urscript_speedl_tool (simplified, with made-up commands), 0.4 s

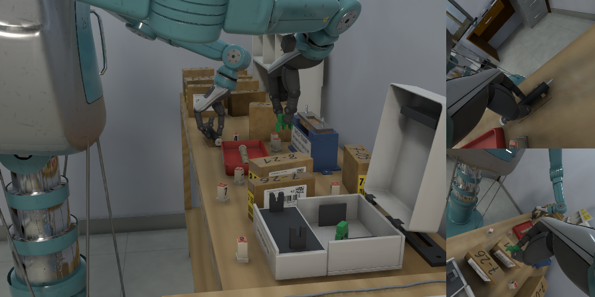R 110 229 918, 0 100 0, -47 0 88, 0, tips 15 36 124, 16 58 125, 7 45 63. L -36 395 1386, 17 98 3, 96 -18 20, 8, tips 16 -29 124, 16 -60 126, 7 -43 74. Base. Camera 422, 0 30 95, 100 2 0

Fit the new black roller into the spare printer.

right: speedl(in_tool([0.000, 0.000, 0.000, 0.00, 0.00, 0.00]), a=5)
right: rq_move(255)
right: set_thumb([0.000, 0.000, 0.000])
right: set_index([0.000, 0.000, 0.000])
right: set_middle([0.000, 0.000, 0.000])
left: speedl(in_tool([0.000, 0.000, 0.000, 0.00, 0.00, 0.00]), a=5)
left: rq_move(255)
left: set_thumb([0.001, -0.026, -0.008])
left: set_index([0.004, 0.028, -0.010])
left: set_middle([0.000, 0.000, -0.008])
set_base([0.000, 0.000, 0.000])
